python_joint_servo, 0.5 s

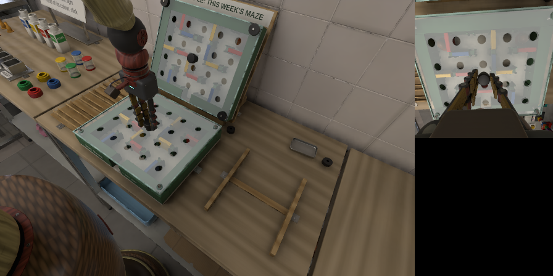R joints -19 7 45 101 0 26 12, 468 154 961, 1 0 -100, 12 -99 0, 30. Torso joints 335. Base. Camera 220 -294 1453, 51 41 -76, 67 -74 5
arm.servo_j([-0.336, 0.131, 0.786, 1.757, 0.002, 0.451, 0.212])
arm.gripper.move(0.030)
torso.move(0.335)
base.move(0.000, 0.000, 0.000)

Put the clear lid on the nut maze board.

arm.servo_j([-0.335, 0.148, 0.796, 1.750, 0.003, 0.430, 0.211])
arm.gripper.move(0.001)
